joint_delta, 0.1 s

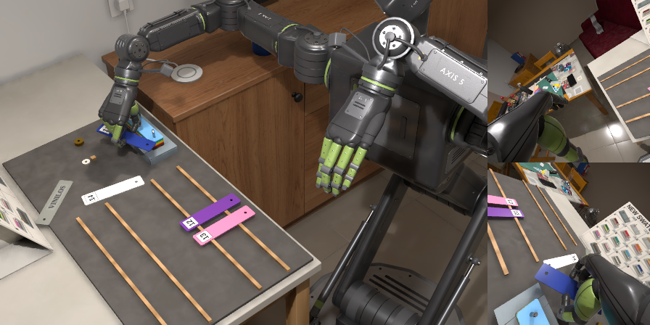R joints 93 104 -91 97 106 -59 -29, 366 -543 925, -1 -2 -100, 95 31 -2, 19, tips 17 23 107, 17 68 108, 6 45 63, -10 43 56, -22 42 51. L joints 131 36 -78 115 99 -101 80, 365 91 1190, 0 0 -100, -100 0 0, 96, tips 15 12 123, 21 -106 124, 4 -106 125, -13 -107 122, -28 -104 102. Torso joints 360. Base. Camera 1082 577 1945, -53 -54 -65, -67 74 -6

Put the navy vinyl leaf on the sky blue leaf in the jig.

R510553504543446505596485t500505498i501492497m500500500r500500500l500500500 L500500500500500500500500 B500500500
